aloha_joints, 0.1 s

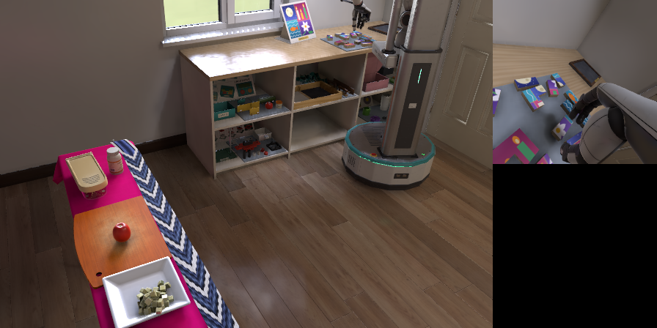R joints -40 14 120 -66 61 98, 518 210 142, 0 -1 -100, 75 -67 1, 54, tips 22 27 176, 33 103 178, 9 102 178, -14 57 93, -30 56 84. Torso joints 533. Base. Camera -2663 1138 1005, 84 -3 -54, -3 -100 1
[-0.690, 0.237, 2.096, -1.149, 1.066, 1.716, 0.40, 0.022, 0.027, 0.176, 0.033, 0.103, 0.178, 0.009, 0.102, 0.178, -0.014, 0.057, 0.093, -0.030, 0.056, 0.084, 0.533, 0.000, 0.000, 0.000]

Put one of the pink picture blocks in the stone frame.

[-0.761, 0.388, 1.977, -1.113, 1.156, 1.822, 0.37, 0.022, 0.031, 0.176, 0.033, 0.102, 0.178, 0.009, 0.101, 0.178, -0.014, 0.058, 0.093, -0.029, 0.056, 0.085, 0.533, 0.000, 0.000, 0.000]
